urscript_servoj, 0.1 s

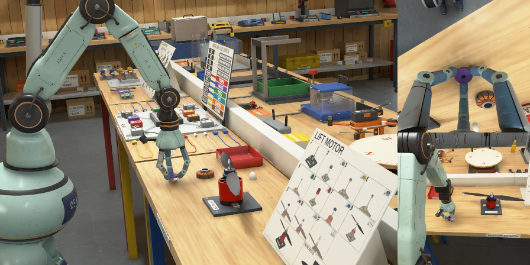R joints -11 26 122 -3 27 -35, 389 80 31, -1 0 -100, 65 76 -1, 30, tips 0 -23 146, 20 11 147, -20 12 146. Torso joints 292. Base. Camera 602 -1868 662, -6 97 -25, 100 5 -6
servoj([-0.1953, 0.4456, 2.1229, -0.0563, 0.4644, -0.6179])
rq_move(202)
set_thumb([0.000, -0.023, 0.146])
set_index([0.020, 0.011, 0.147])
set_middle([-0.020, 0.012, 0.146])
set_torso([0.292])
set_base([0.000, 0.000, 0.0000])

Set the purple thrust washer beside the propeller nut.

servoj([-0.1953, 0.4680, 2.1229, -0.0603, 0.4424, -0.6135])
rq_move(229)
set_thumb([0.000, -0.016, 0.144])
set_index([0.011, 0.005, 0.143])
set_middle([-0.013, 0.007, 0.143])
